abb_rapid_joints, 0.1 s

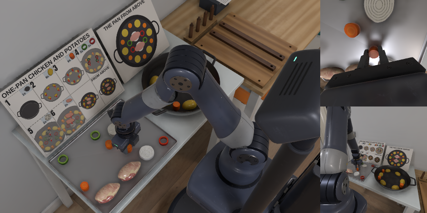R joints -27 42 100 0 37 19, 420 188 884, 0 0 -100, 14 -99 0, 28. Torso joints 548. Base. Camera -67 578 2072, 36 -43 -83, -75 -66 1
MoveAbsJ [-27.5,42.4,100.0,0.0,37.3,19.5], vmax, fine, tool0;
g_MoveTo 27.8;
Set_torso [548.4];
Set_base [0.0,0.0,0.0];

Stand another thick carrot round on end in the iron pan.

MoveAbsJ [-27.4,40.4,99.9,0.0,39.5,19.5], vmax, fine, tool0;
g_MoveTo 25.2;
Set_base [0.0,0.1,0.0];
